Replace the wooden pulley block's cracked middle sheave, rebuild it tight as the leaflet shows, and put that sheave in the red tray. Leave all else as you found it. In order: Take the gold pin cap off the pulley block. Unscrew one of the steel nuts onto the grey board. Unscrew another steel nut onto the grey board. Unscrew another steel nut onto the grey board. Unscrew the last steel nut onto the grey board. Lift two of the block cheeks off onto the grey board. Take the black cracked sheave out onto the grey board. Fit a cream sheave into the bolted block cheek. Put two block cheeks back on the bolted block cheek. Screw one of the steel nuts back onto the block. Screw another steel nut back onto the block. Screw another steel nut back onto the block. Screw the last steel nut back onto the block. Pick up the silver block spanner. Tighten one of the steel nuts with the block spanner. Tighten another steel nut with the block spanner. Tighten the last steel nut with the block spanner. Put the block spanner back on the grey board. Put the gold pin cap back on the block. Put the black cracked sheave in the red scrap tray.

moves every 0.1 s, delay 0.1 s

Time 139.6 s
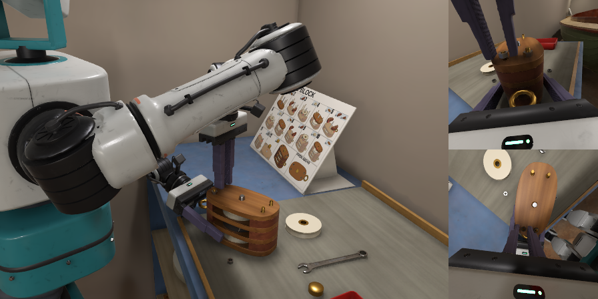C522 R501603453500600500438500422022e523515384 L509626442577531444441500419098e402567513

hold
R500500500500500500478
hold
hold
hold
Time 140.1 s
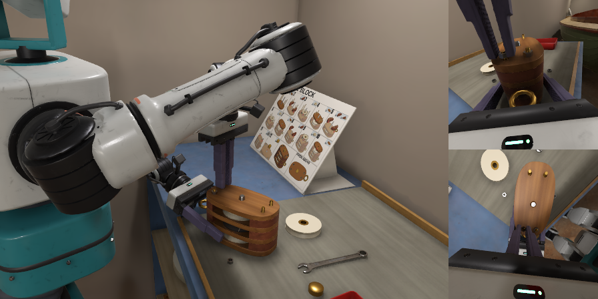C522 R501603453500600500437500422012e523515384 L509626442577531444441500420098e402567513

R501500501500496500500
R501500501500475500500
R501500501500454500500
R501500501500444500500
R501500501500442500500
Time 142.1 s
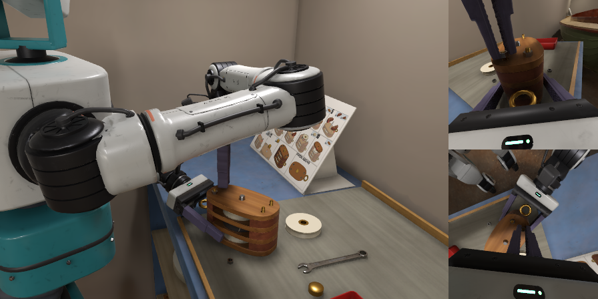C522 R502603453501600500496500600012e527530383 L509626442577531444441500420098e402567513

R500500501500442501500
R500500501500442500500
R500500500500443500500e500500500
R500499500500443500500
R500498500500446500500
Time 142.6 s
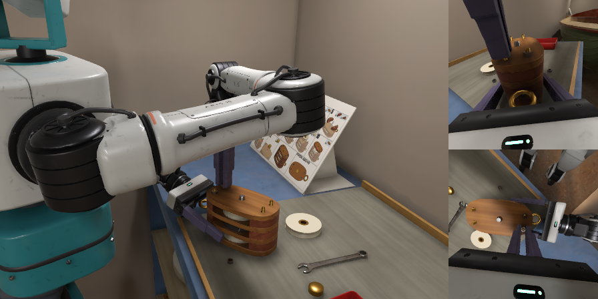C522 R502603453500600500410500543012e528532383 L509626442577531444441500419098e402567513

R500497500500466500500
R500497500
R500498500
R500499500500500500500
hold
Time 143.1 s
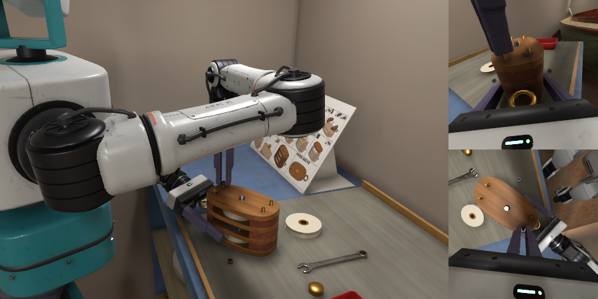C522 R502601453500600500401500514012e528532383 L509626442577531444441500419098e402567513

hold
R501493501500505500500
R505488504500512500500
R514489512500528500500
R524495520500544500500
R529500524500551500500
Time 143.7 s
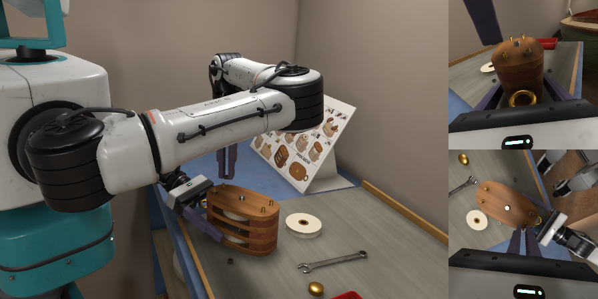C522 R506597457500600500410500544012e526530386 L509626442577531444441500419098e402567513

R528506524501552499500
R524516521501552499500
R519526516501552499500
R512534510501552499500
R505538504501552499500e498513505
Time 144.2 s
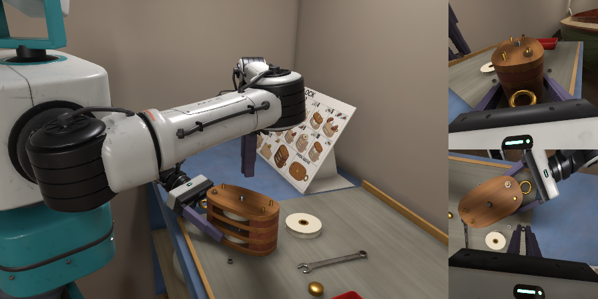C522 R519605468500600500488500599012e522535393 L509626442577531444441500419098e402567513

R502539501501553500500e500515501
R500538500500552500500e499517502
R500536500500548500500
R500532500500541500500
R500523500501524500500
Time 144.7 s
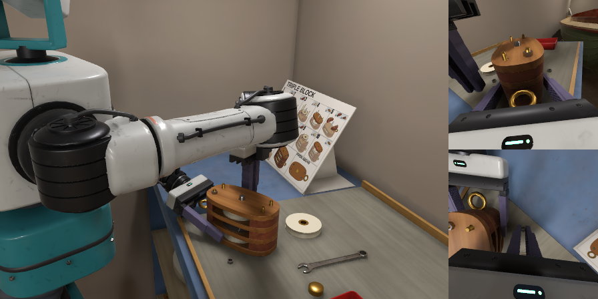C522 R519626468500600499574500568012e520544395 L509626442577531444441500419098e402567513

R500513500501508500500
R500506500
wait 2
R500500500500500500514
R500500500500500500511
hold
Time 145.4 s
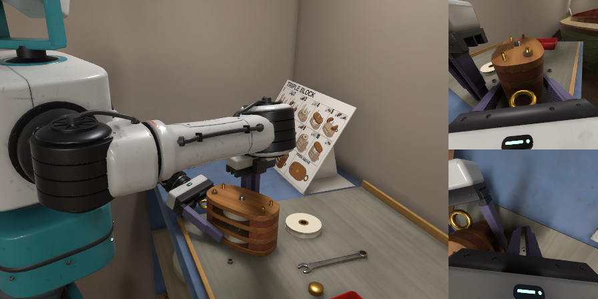C522 R519631468500600500583500556012e520546395 L509626442577531444441500420098e402567513

hold
hold
hold
R500498500
R500488500
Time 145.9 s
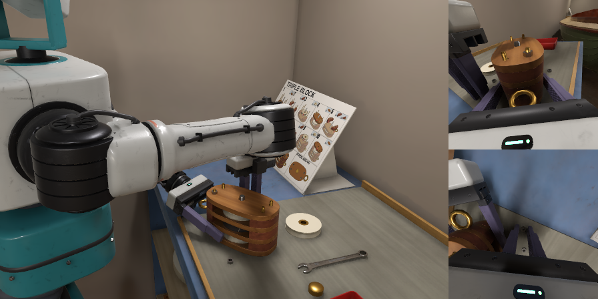C522 R519631468500600500582500557023e520546395 L509626442577531444441500420098e402567513

R500476500500502500500
R500466500500510500500
R500461500500521500500
R501460500499534500500
R499461499499544500500
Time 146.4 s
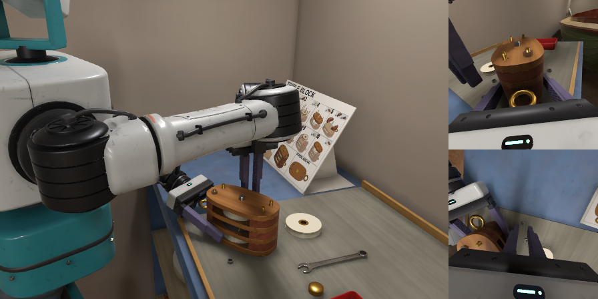C522 R519613468500600500596500528023e521536394 L509626442577531444441500419098e402567513

R497462498500548500500
R494465495500549500500
R486476486500549500500
R477488478500549500500
R473496474500549501500e508484481
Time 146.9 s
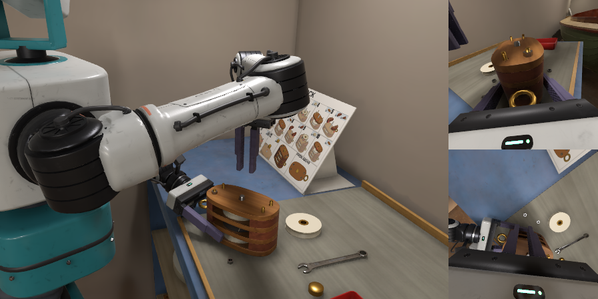C522 R513597462501600500581500441023e524525388 L509626442577531444441500420098e402567513

R472499473500549501500e506483482
R472501473499549501500
R473501474499548501500
R476502477499542501500
R482502483500532500500
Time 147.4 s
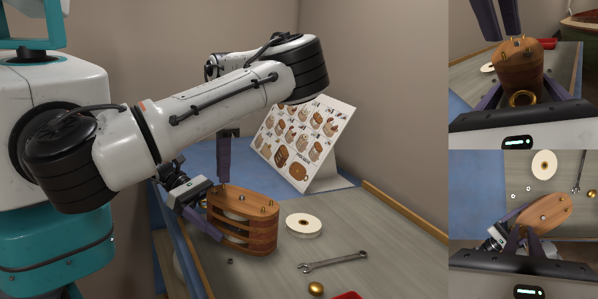C522 R499597448500600500505500400023e526517379 L509626442577531444441500420098e402567513

R490502491500518500500
R497500497499506501500
R500500500
hold
hold
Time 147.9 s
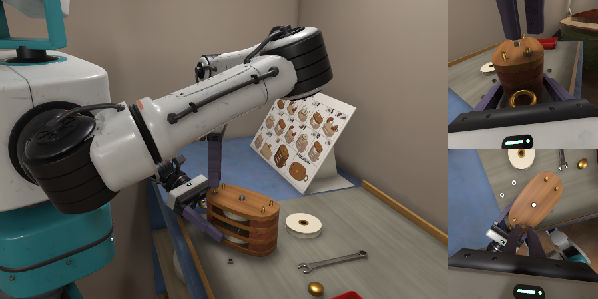C522 R496598446500600500489500401023e526516378 L509626442577531444441500420098e402567513

hold
R500508499
R500516499
R500516500
R500510500
R500505500
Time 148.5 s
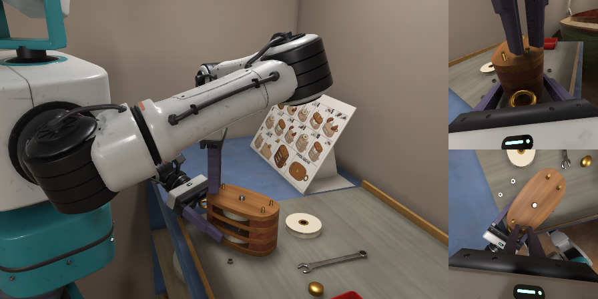C522 R496603446500600500489500401023e527519379 L509626442577531444441500420098e402567513

R500502500
hold
hold
R500500500500500500477
hold
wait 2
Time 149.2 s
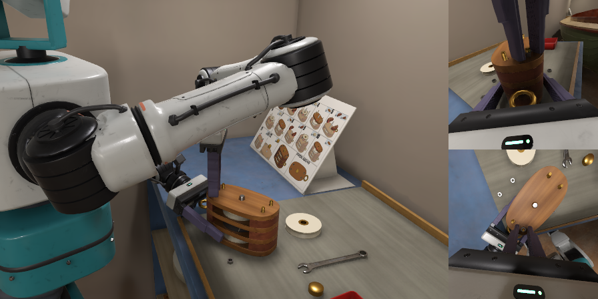C522 R496604446500600500489500401013e527519379 L509626442577531444441500419098e402567513

hold
hold
R500500500500496500500
R500500500500476500500
R500500501500454500500
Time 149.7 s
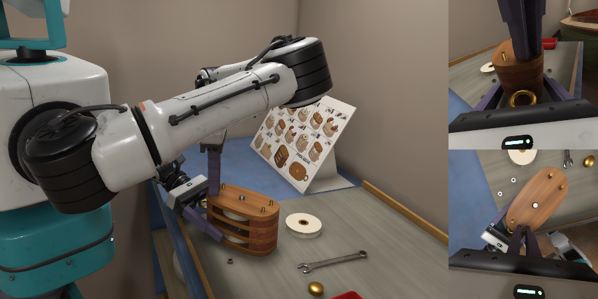C522 R496604446500600500505500400012e527520379 L509626442577531444441500419098e402567513

R500500501500445500500
R500500501501443500500
R500500501501442500500e502505498
R500499501500443500500
R500499501500443501500
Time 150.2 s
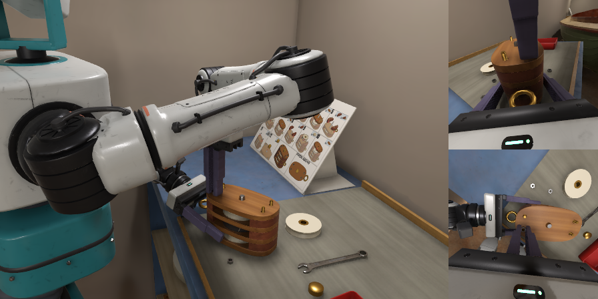C522 R496604446500600500590499456012e528524379 L509626442577531444441500419098e402567513

R500499501500443501500
R500499501501443500500
R500499501501443500500
R500499501500443500500e501504500
R500499501500443500500
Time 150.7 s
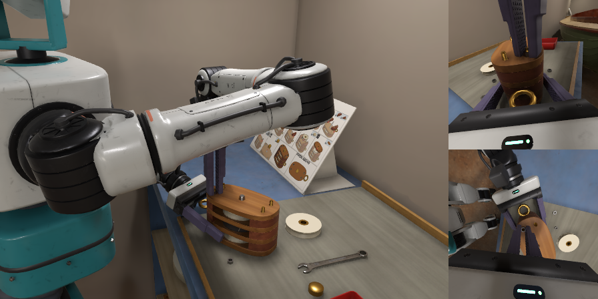C522 R496604446500600500581500559012e529528379 L509626442576531444441500420098e402567513

R500499501500442500500
R499499501500442501500
R499499500500443501500e500501500
R499499500500443500500
R499499500500443500500
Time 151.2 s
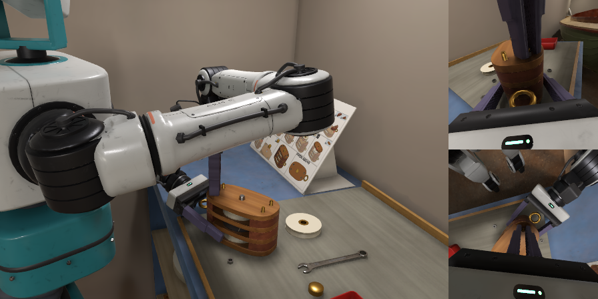C522 R496604446500600500475500597012e529530379 L509626442577531444441500420098e402567513

R499499500500443500500
R499499500500443500500
R499499500500443500500
R500499500500443500500
R500499500500446500500
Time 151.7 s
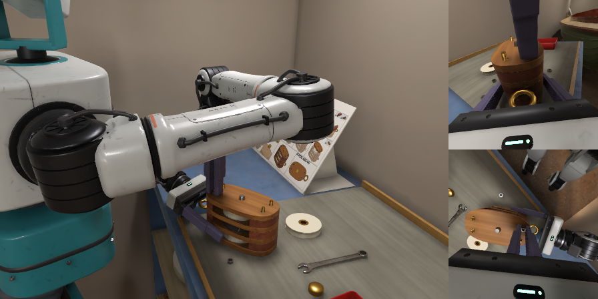C522 R496604446500600500406500534012e530533378 L509626442577531444441500419098e402567513

R500499500500467500500
R500500500500489500500
hold
hold
R500500500500500500515
R500500500500500500510
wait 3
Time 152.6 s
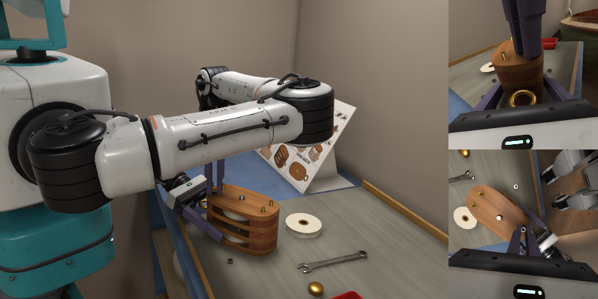C522 R496604446500600500400500505012e530534378 L509626442577531444441500419098e402567513

hold
hold
hold
R500500500500504500500
R500500500500524500500e499494501
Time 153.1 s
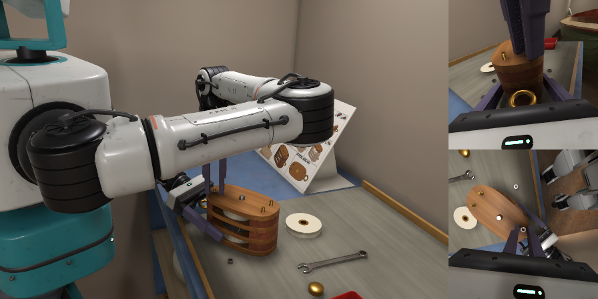C522 R496604446500600500400500507022e530534378 L509626442577531444441500419098e402567513

R500500500500545500500
R500500500500555500500
R500500499500557500500
R500500500500558500500
R500500500500558500500
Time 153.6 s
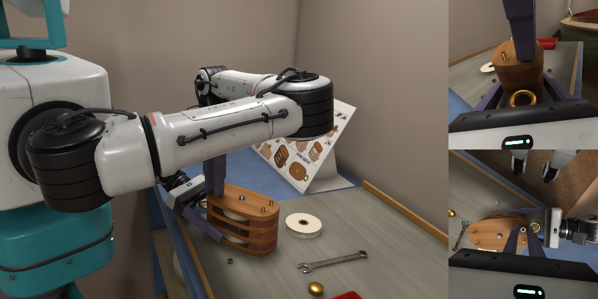C522 R496604446501600500451500587022e530531379 L509626442577531444441500419098e402567513

R500500500500557501500e499493500
R500500500500557501500
R500499500500558500500
R500500500500558500500
R500500500500557500500
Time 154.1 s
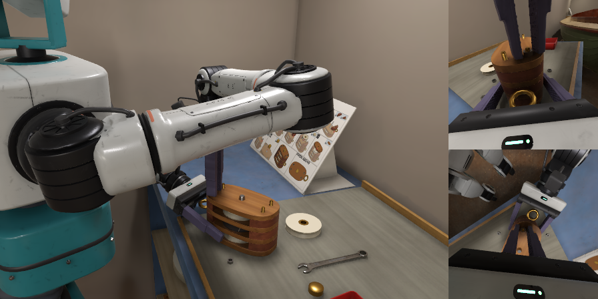C522 R496604446500600500555500584022e529528379 L509626442577531444441500419098e402567513

R501500500500557500500
R500500500500557500500e498491500
R500500500500558500500
R500500500500558500500
R500500500500557500500
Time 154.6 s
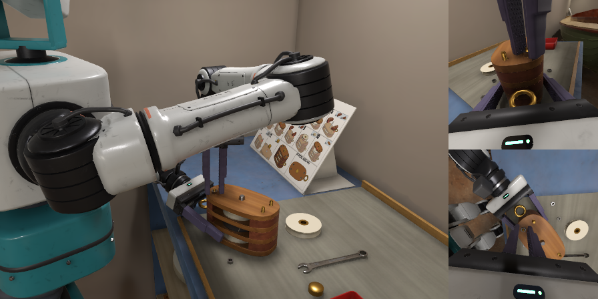C522 R496604446500600500600500490022e528525379 L509626442577531444441500419098e402567513

R500500500500557500500
R500500500500557499500
R500500500500558499500
R500500500500558500500
R500500500500557500500e497490500
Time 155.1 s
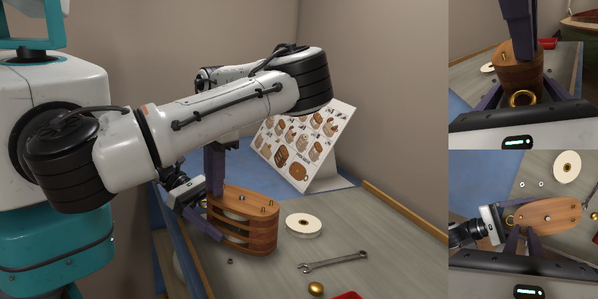C522 R496604446500600500537500407022e527522379 L509626442577531444441500419098e402567513

R501500500500557500500
R500500500500557500500
R500500500500553500500
R500500500500533500500
R500500500500512500500
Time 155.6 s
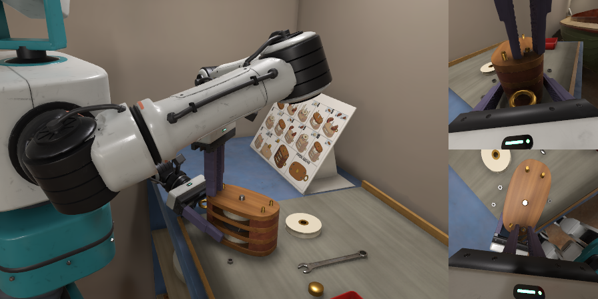C522 R496604446500600500448500415022e526517379 L509626442577531444441500419098e402567513

hold
hold
R500500500500500500478
hold
hold
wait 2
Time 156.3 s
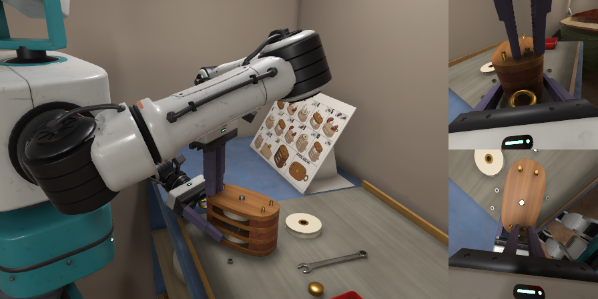C522 R496604446500600500446500416012e526517379 L509626442577531444441500419098e402567513

hold
R500500500500496500500
R500500500500475500500
R500500500500454500500
R500500500500445500500
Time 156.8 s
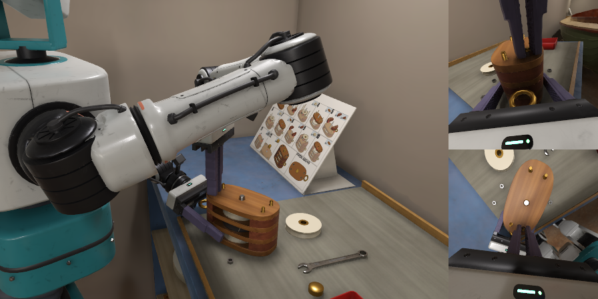C522 R496604446500600500479500402012e527519379 L509626442577531444441500419098e402567513

R500500500500443500500e502506500
R500500500500442500500
R500500501500442500500
R500500501500443500500
R500500501500443500500
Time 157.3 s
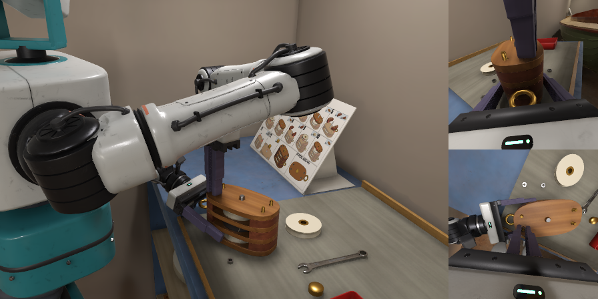C522 R496604446500600500577500436012e528523379 L509626442577531444441500420098e402567513

R500500501500443500500
R500500501500443501500
R500500501500442501500e501505500
R500500501500442500500
R500500501500443500500
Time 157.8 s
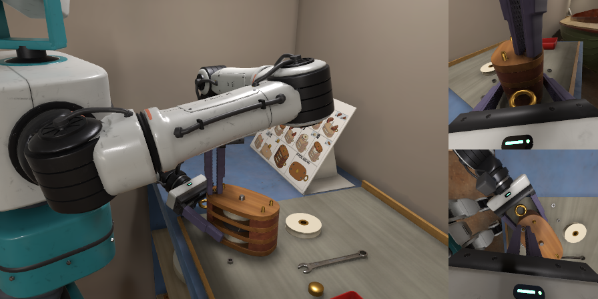C522 R496604446500600499592500539012e529527379 L509626442576531443441500420098e402567513

R500500501500443501500
R500500501500443501500
R500500501500442501500e501503499
R500500500500442500500
R499500500500443500500
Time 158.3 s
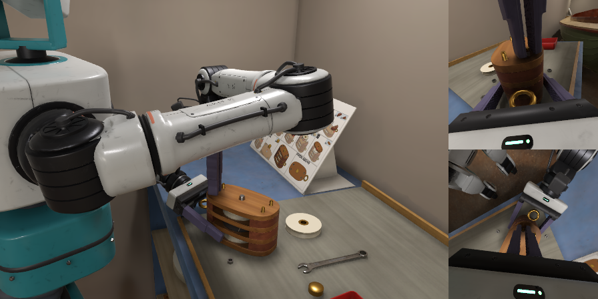C522 R496604446500600500508500600012e529530379 L509626442577531444441500420098e402567513

R499500500500443500500
R499500500500442501500
R500500500500442501500
R500500500500443500500e500500500
R500500500500443500500
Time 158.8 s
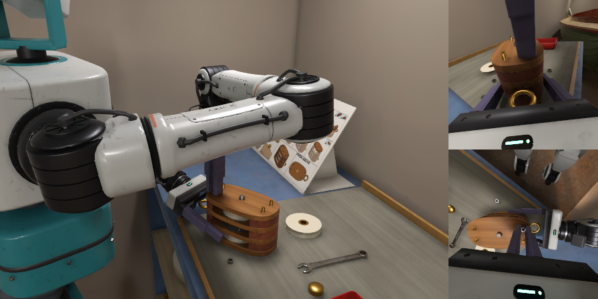C522 R496604446500600500415500553012e530532379 L509626442577531444441500419098e402567513

R500500500500446500500
R500500500500467500500
R500500500500489500500
R500500500500498500500
hold
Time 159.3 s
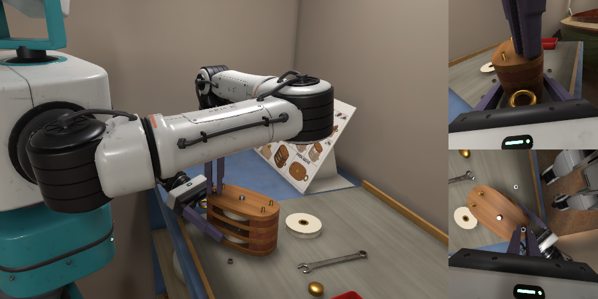C522 R496604446500600500400500504012e530533379 L509626442577531444441500419098e402567513

R500500500500500500514
R500500500500500500510
hold
hold
hold
hold
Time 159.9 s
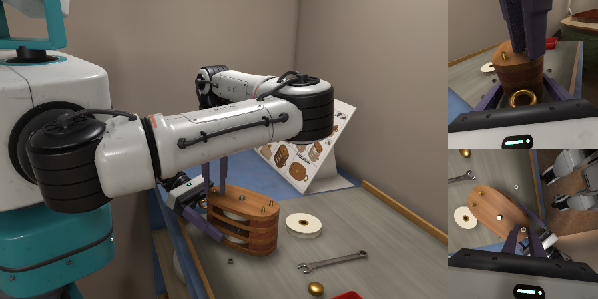C522 R496604446500600500400500504022e530533379 L509626442577531444441500419098e402567513

R500500500500504500500
R500500500500525500500
R500500500500546500500
R500500500500555500500
R500500500500557500500
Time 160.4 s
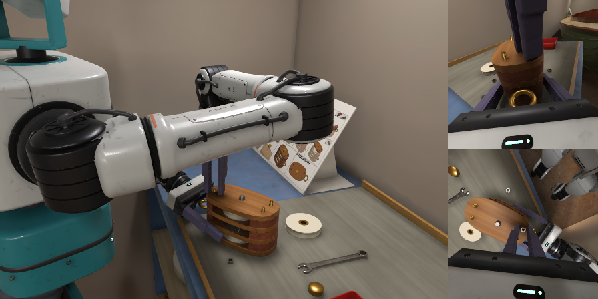C522 R496604446500600500413500549022e530532379 L509626442577531444441500419098e402567513

R500500500500558500500e499493500
R500500500500558500500
R500500500500557500500
R500500500500557500500
R500500500500557500500
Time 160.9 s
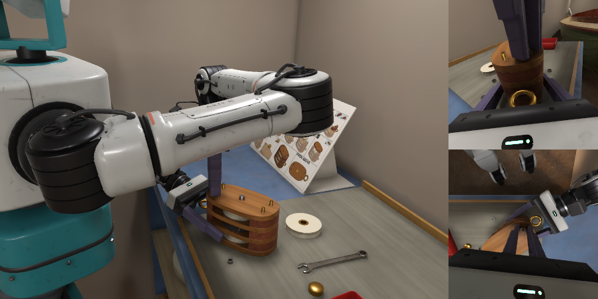C522 R496604446500600500503500600022e529530379 L509626442577531444441500419098e402567513

R500500500501558500500
R501500500501558500500e499492499
R501500500500557500500
R500500501500557500500
R500500500500557500500
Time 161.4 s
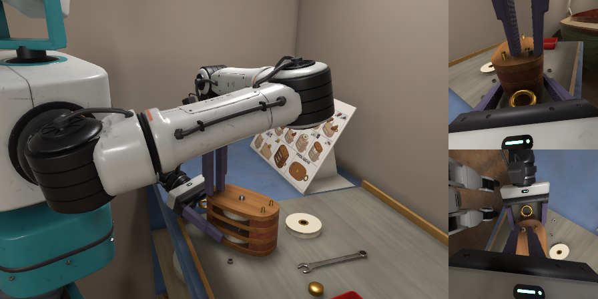C522 R496604446500600500590500544022e529526379 L509626442577531444441500419098e402567513

R500500500500558500500
R500500500500558500500
R500500500501557500500
R500500500500557500500e498490499
R500500500500557500500
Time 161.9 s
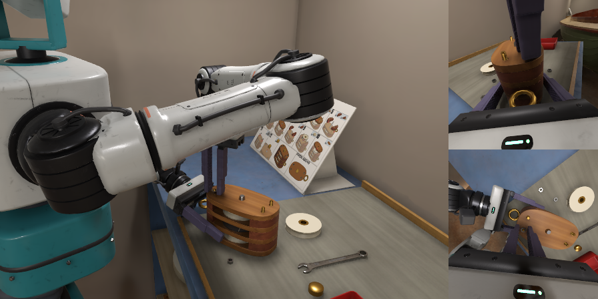C522 R496604446500600500580500440022e528523379 L509626442577531444441500419098e402567513

R500500500500557500500
R500500500500558500500
R501500500500558500500
R500500500500557500500
R500500500500553500500
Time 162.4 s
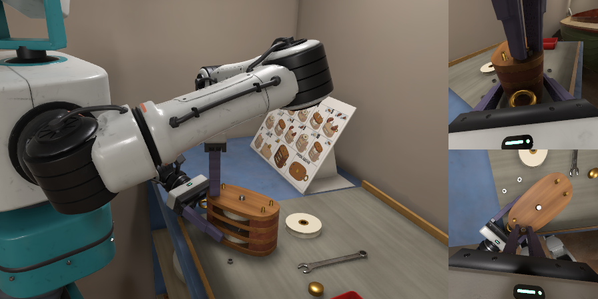C522 R496604446500600500484500401022e527519379 L509626442577531444441500419098e402567513

R500500500500533500500
R500500500500512500500
hold
hold
R500500500500499500478
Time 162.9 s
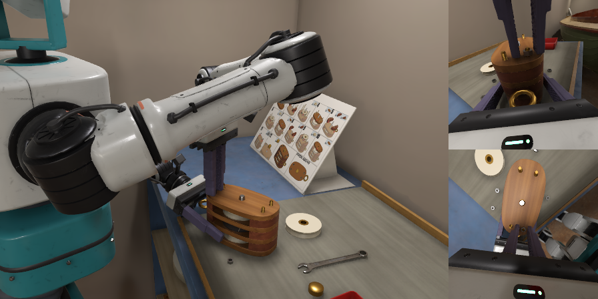C522 R496604446500600500446500416022e526518379 L509626442577531444441500419098e402567513

hold
hold
hold
hold
hold
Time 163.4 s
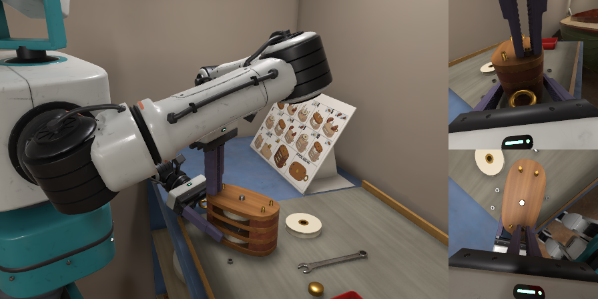C522 R496604446500600500446500416012e526518379 L509626442577531444441500420098e402567513

R500500500500496500500
R500500500500476500500e500500500
R500500500500454500500
R500500500500445500500
R500500500500443500500
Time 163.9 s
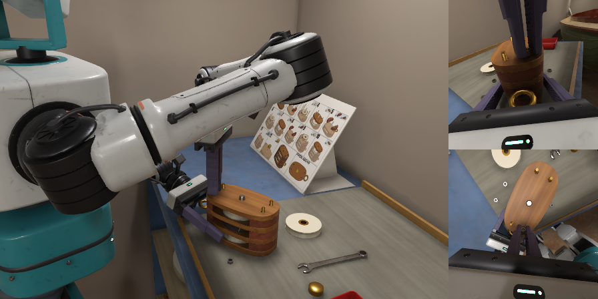C522 R496604446500600500501500400012e527520379 L509626442577531444441500419098e402567513

R500500500500443500500
R500500500500443500500
R500500501500442500500
R500500501500442500500
R500500501500443500500e501504500
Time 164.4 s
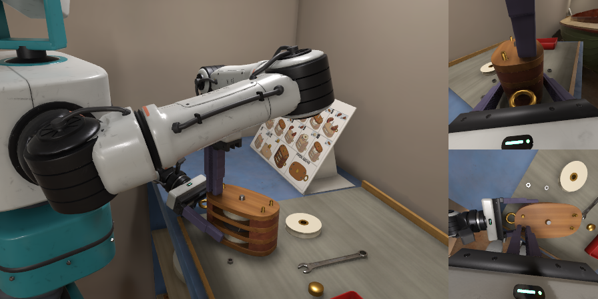C522 R496604446500600500589500455012e528525379 L509626442577531444441500420098e402567513

R500500501500443500500
R500500501500443500500
R500500501500442500500
R500500501500442500500
R500500500500443500500
